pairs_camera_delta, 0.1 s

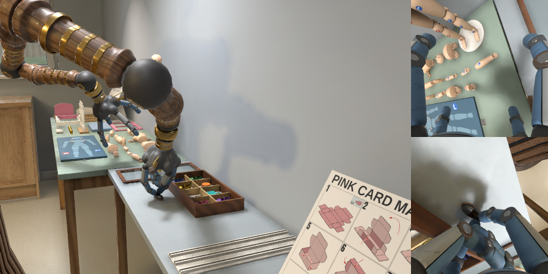R -174 190 1358, -19 89 42, -55 -45 70, 0, tips 0 35 114, 11 0 175, 0 -8 139, -11 0 176. L -386 -46 1762, 38 66 64, 70 24 -67, 195, tips 0 110 179, 110 0 179, 0 -110 179, -110 0 179. Base. Camera 500, 0 -98 -21

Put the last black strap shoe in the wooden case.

R: position x=+0 y=-2 z=+0 rotation rx=+0.0 ry=+0.0 rz=+0.1 thumb thumb_x=+0 thumb_y=+0 thumb_z=+6 index index_x=-15 index_y=+0 index_z=-10 middle middle_x=+0 middle_y=-8 middle_z=-11 ring ring_x=+15 ring_y=+0 ring_z=-10 | L: position x=+0 y=+0 z=+0 rotation rx=+0.1 ry=+0.0 rz=+0.0 | base forward=+0 left=+0 turn_left=+0.0
